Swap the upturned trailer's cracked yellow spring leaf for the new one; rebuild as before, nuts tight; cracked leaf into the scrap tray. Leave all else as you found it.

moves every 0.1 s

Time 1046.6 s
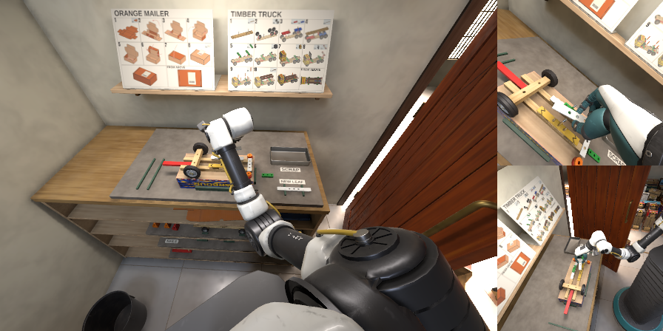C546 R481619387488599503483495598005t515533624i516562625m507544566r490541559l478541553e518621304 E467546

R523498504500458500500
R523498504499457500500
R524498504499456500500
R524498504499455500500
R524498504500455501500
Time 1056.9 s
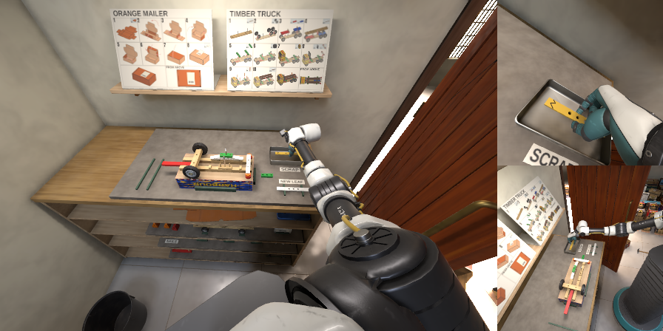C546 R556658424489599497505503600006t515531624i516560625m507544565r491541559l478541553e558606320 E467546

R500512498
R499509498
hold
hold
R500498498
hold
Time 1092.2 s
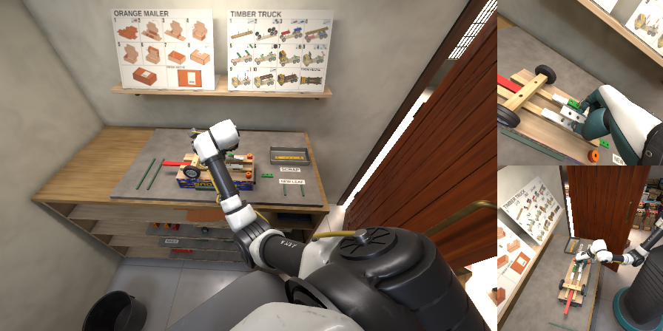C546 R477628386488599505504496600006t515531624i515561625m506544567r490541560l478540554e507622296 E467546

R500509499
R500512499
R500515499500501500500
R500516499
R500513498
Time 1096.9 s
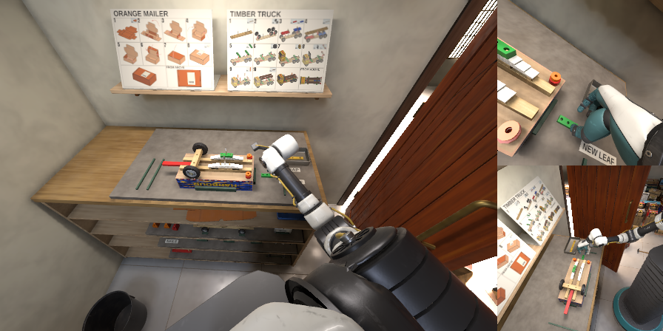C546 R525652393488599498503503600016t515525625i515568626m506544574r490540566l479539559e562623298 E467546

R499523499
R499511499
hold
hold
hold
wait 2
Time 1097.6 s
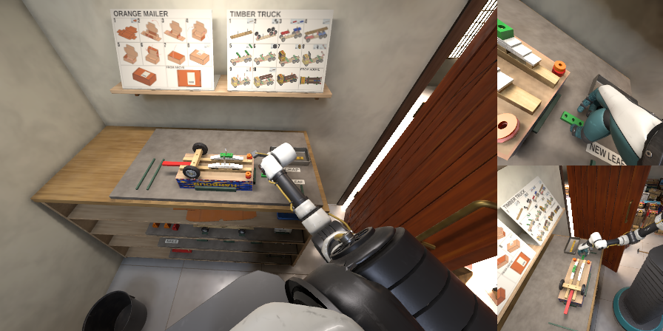C546 R525659393488599498503502600016t515525625i515568626m506544574r490540566l479539559e560625296 E467546

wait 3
R499504500
R499510499500501500500
R499513499
R499512499t500506500i500493500
R499507499
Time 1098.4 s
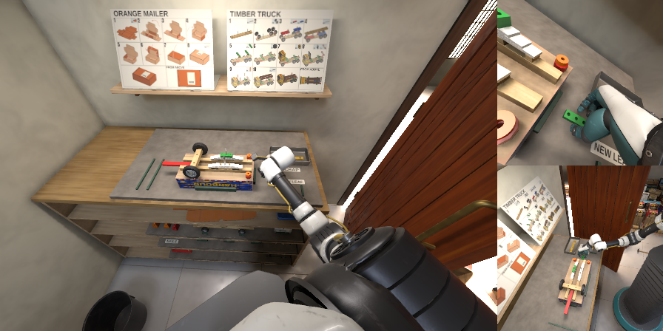C546 R525664393488599498504503600014t515526625i515567626m506544574r490540566l479539559e558626295 E467546

Rt500506500i501493500
R500499499t500505500i501495500
Rt500502499i500496499
Rt501505498i501492497m500500499r500500499l500500499
Rt501510497i502489496m500500497r500500497l501500497
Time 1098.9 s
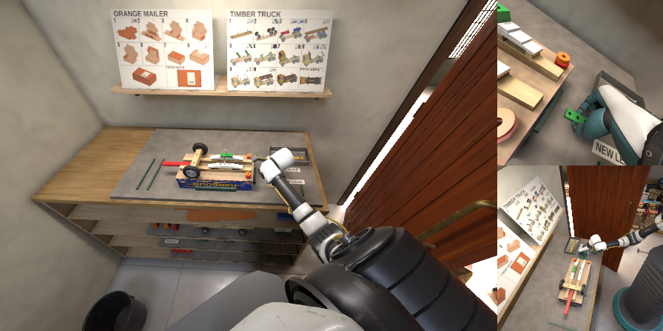C546 R525665393488599498504502600006t515531624i515560626m506544574r490540565l478539559e558626294 E467546

Rt501512496i502489496
Rm500500497r500500497l501501497
Rt501512497m500500497r500500497
Rm500500497l500500498
Rm500500497r500500497l500500498
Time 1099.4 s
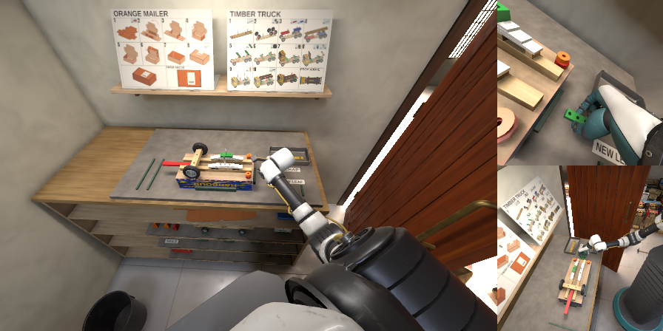C546 R525665393488599498504503600005t515532624i516560625m507544569r490540561l479540555e558626294 E467546

hold
Rm500500497r500501497l500501498
hold
Rm500500497l500501498
R499494499r500501499
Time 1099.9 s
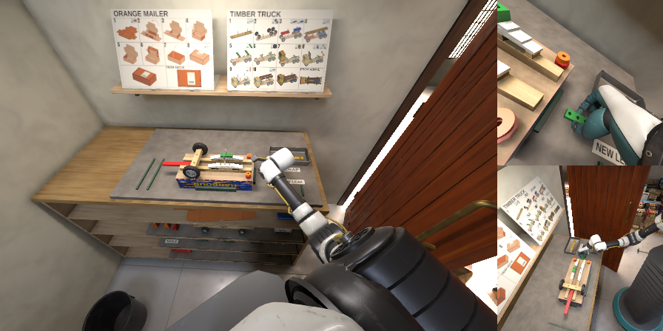C546 R525665393488599498504503600005t515532624i516560625m507544565r490541557l478541552e558626294 E467546

R499487499
R499474499m500501499r499501499l500501499
R500461499
R500449500
R500441500
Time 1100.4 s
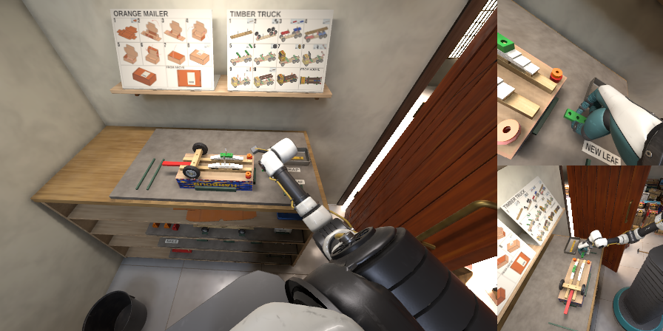C546 R525651393488599498504502600005t515532624i516560625m507545563r490542556l478542551e561623298 E467546

R496439499
R489440497
R476447495
R461459494
R448473492
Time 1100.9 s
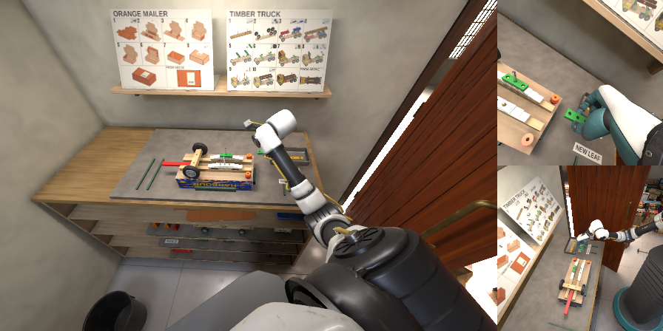C546 R516625392488599498504502600005t515532624i516560625m507545563r490542556l478542551e552619307 E467546

R441486491
R439495491
R439499491500501500500
R445499491
R453499491
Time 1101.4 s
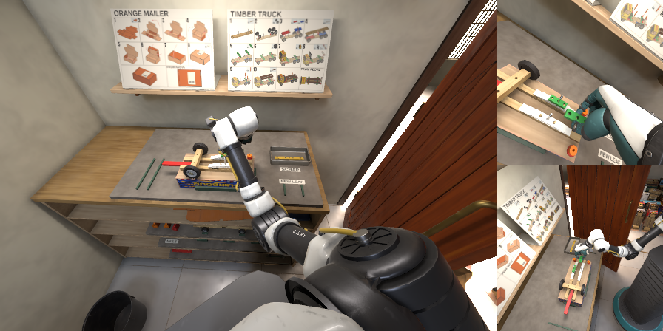C546 R488622388488599498504503600005t515532624i516560625m507545563r490542556l478542551e516620304 E467546

R464499493t502511497r500501500
R477502495
R488503497
hold
hold
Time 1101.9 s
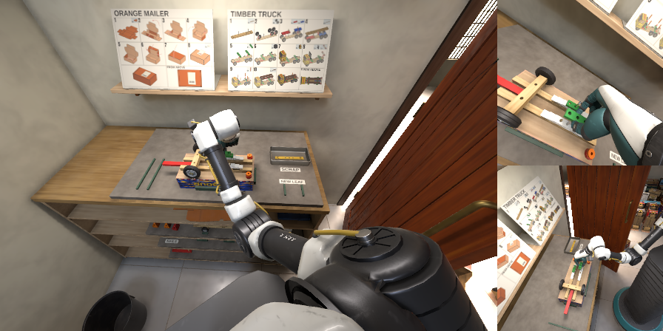C546 R478623386488599498505503600006t516532624i516560625m507545563r490543556l478542551e506618301 E467546

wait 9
R500498498
hold
hold
R500499498
R500501498501501500500
R500502498
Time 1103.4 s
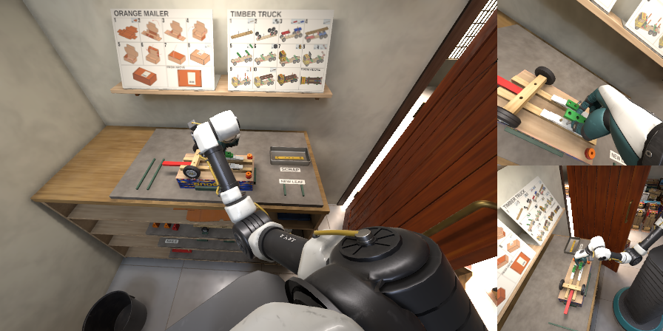C546 R478624386488599499505502600006t516532624i516560625m507545563r490543556l478542551e507619300 E467546

R500502498
R500502498501500499500
R500502499
R499503499
R499503499
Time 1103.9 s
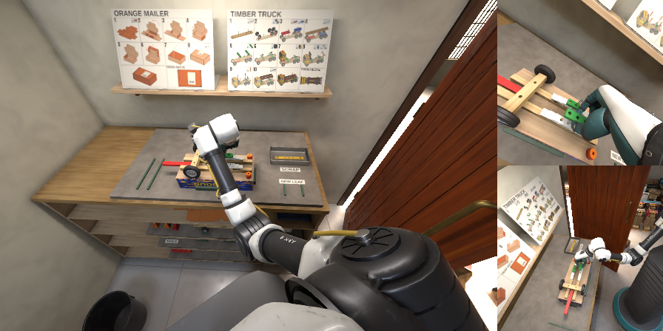C546 R478626386488599500505501600006t516532624i516560625m507545563r490543556l478542551e507620299 E467546

R500504498
R500504498
R500504498
R500504499
R499504499
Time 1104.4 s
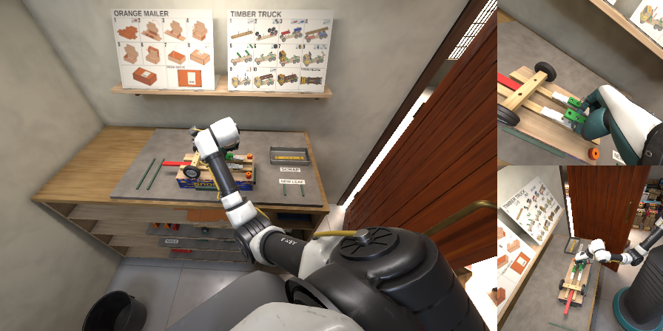C546 R478629386488599500505501600006t516532624i516560625m507545563r490543556l478542551e507621298 E467546

R499504499
R499504498
R500504498
R500504498
R500504499
